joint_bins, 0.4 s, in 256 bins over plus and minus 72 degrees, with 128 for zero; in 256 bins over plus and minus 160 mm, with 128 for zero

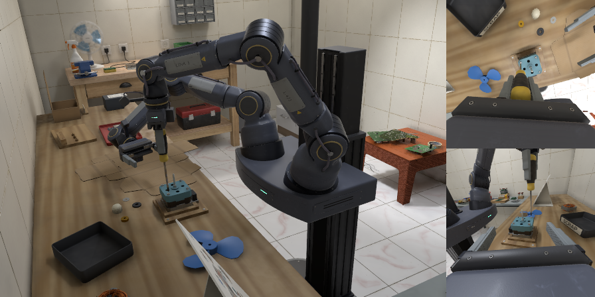R joints 46 62 33 73 22 93 55, 469 -207 131, -26 96 -7, 97 26 0, 110. L joints -26 41 16 77 -26 78 23, 468 -26 236, 0 0 -100, -42 -91 0, 29. Torso joints 500. Base. Camera 727 977 640, -38 -84 -38, -90 43 -5

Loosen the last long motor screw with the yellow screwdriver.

128 128 128 128 128 128 128 255 138 131 145 128 117 132 44 0 128 128 128 128
